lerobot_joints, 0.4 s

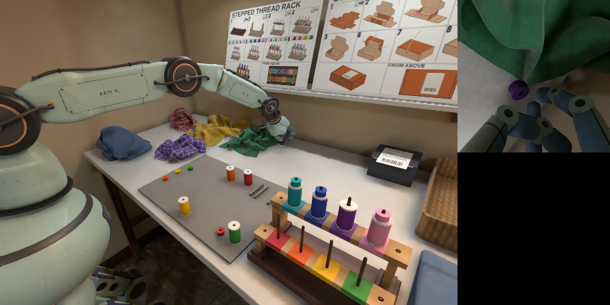R joints 11 73 39 18 25 -25, 803 -137 801, 59 0 -81, 81 1 59, 18, tips 0 27 97, 11 6 147, -10 6 147. Torso joints 274. Base. Camera -17 -615 1228, 62 64 -46, 69 -72 -8
{"j1.pos": 11.1, "j2.pos": 72.9, "j3.pos": 39.2, "j4.pos": 18.0, "j5.pos": 25.3, "j6.pos": -25.2, "grip.pos": 12, "thumb_x.pos": 0.0, "thumb_y.pos": 26.6, "thumb_z.pos": 97.2, "index_x.pos": 10.5, "index_y.pos": 5.9, "index_z.pos": 146.8, "middle_x.pos": -10.1, "middle_y.pos": 5.8, "middle_z.pos": 146.6, "t1.pos": 274.3, "forward.pos": 0.0, "left.pos": 0.0, "turn_left.pos": 0.0}

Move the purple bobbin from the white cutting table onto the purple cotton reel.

{"j1.pos": 11.3, "j2.pos": 70.5, "j3.pos": 46.0, "j4.pos": 21.9, "j5.pos": 21.2, "j6.pos": -29.4, "grip.pos": 13, "thumb_x.pos": 0.0, "thumb_y.pos": 27.6, "thumb_z.pos": 99.3, "index_x.pos": 10.4, "index_y.pos": 6.3, "index_z.pos": 147.1, "middle_x.pos": -10.4, "middle_y.pos": 5.6, "middle_z.pos": 147.0, "t1.pos": 274.3, "forward.pos": -0.1, "left.pos": -0.1, "turn_left.pos": 0.0}
